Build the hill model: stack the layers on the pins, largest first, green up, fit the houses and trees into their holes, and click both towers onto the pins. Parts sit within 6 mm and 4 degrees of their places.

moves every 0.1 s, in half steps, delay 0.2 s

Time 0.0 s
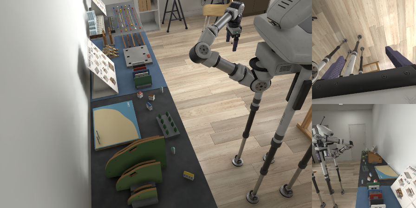C543 R599690579500600500490500600110e541659515

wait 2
R504500499500498497500
R509502498499496493500
R514502495499496487500e499500487
R520502495498494483500e499498482
R527500494499490479500e499498479
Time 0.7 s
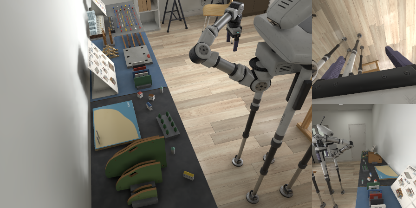C543 R601690579503600500489501599110e541660515

R534498493498486472500e495504477
R540494493497482467500e496504472
R544490495497480462500e497504467
R548482496496476457500e497504462
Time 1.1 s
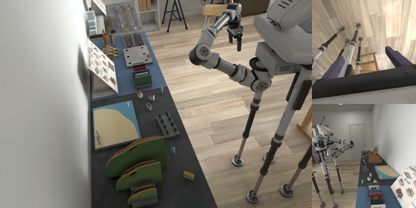C543 R606690577520598499482504598110e541660511

R551472499494472452500e497504459
R551462502492468447500e499506455
R549452506493464442500e499508449
R546440512490460439500e499510446
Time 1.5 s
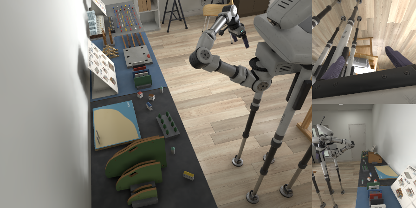C543 R616685577548588502467516593110e540660504

R538430517490458436500e502510446
R529422522487456433500e504512442
R514416527485454430500e505512441
R499412531483454429500e507514439
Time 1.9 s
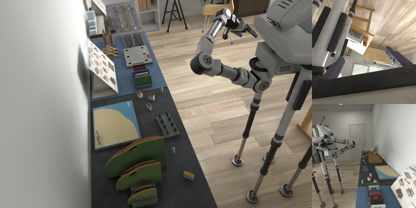C543 R625673579578561515454539580110e541661494

R480412537482452427500e508516438
R457414545480448426500e513518437
R433420548478444423500e515520434
R407430550474442421500e520518433
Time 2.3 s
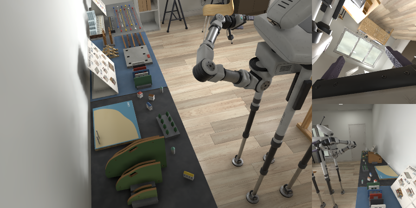C543 R624655586590521538459571558110e542663482

R382446549469440419500e523516433
R362468545467438419500e526518430
R346496536464436419500e530518432
R335524521460436418500e534520431
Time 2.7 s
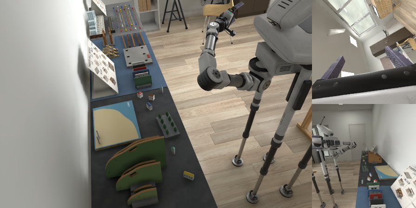C543 R604642596569487571488595529110e546666469

R331554503455436416500e538520432
R338584483454438415500
R353612464451442414500e545518437
R374634442448444414500e551516437
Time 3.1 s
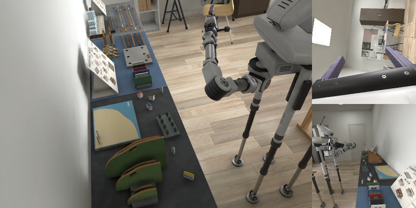C543 R571649600522486597537593505110e553670455

R399652419447448416500e556516437
R424656393448450417500e565522435
R435652364445452428500e579522430
R430632336441458456500e593516430
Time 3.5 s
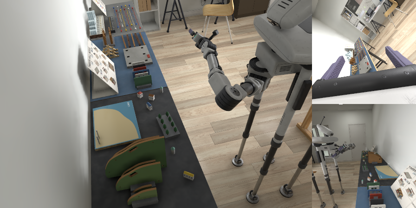C543 R547676587485520597583556501110e563674442

R421594317440470488500e600506440
R416556314440486512500e597492454
R420532315441496519500e588484468
R428518303440498514500e583480475
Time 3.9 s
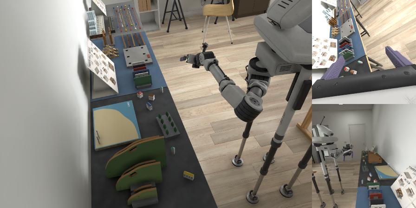C543 R532700554471559575593536507110e581678428

R431508278445486499500e581478482
R432496266460462480500e567476490
R434490278479434468500e541480497
R442486298489416464500e521480502
